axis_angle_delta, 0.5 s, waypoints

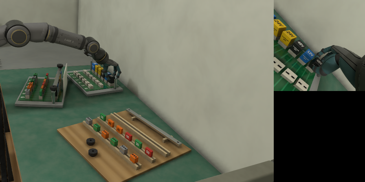R 744 66 60, 11 5 -99, 99 10 12, 21, tips 12 22 103, 24 56 105, 0 56 105. Base. Camera 186 -1193 590, 45 80 -39, 89 -45 11

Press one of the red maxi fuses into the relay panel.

position: -2.6 -6.7 5.8; rotation: -0.32 0.12 0.94 1.5; gripper: 2.4; thumb: 0.1 -0.3 0.1; index: -0.4 0.4 0.0; middle: 0.5 0.5 0.0
base: 0.0 0.0 0.0
